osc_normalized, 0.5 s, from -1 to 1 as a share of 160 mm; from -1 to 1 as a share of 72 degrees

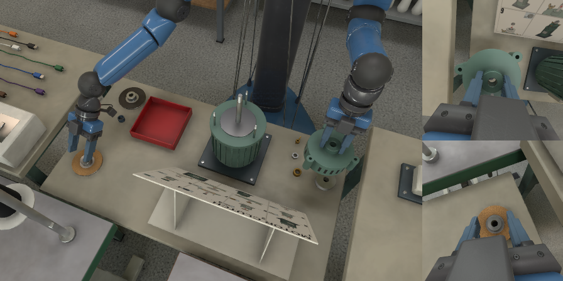R 577 -557 66, 60 -21 -77, -33 -94 0, 54. L 485 162 198, 25 -6 -97, -22 -98 0, 39. Base. Camera 938 -45 914, -49 -13 -86, -20 98 -3

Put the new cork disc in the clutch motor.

[0.011, -0.004, -0.233, 0.000, 0.000, 0.000, -0.15, 0.000, 0.000, 0.000, 0.000, 0.000, 0.000, 0.39, 0.000, 0.000, 0.000]
